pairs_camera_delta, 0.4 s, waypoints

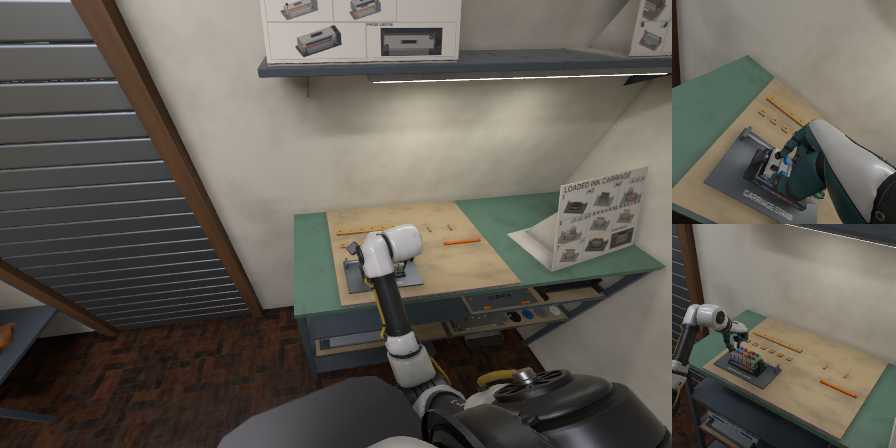R 112 109 691, 0 72 70, -13 -69 71, 15, tips 15 26 124, 15 68 126, 6 44 74, -10 40 66, -22 39 59. Base. Camera 665, 0 -72 -69

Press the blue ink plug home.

position x=+18 y=-8 z=-4 rotation rx=-0.5 ry=+0.0 rz=-0.1 grip=-1 thumb thumb_x=+0 thumb_y=+0 thumb_z=+0 index index_x=-1 index_y=+0 index_z=-1 middle middle_x=+0 middle_y=+0 middle_z=+0 ring ring_x=+0 ring_y=+0 ring_z=+0 little little_x=+0 little_y=+0 little_z=-1 | base forward=+0 left=+0 turn_left=+0.0
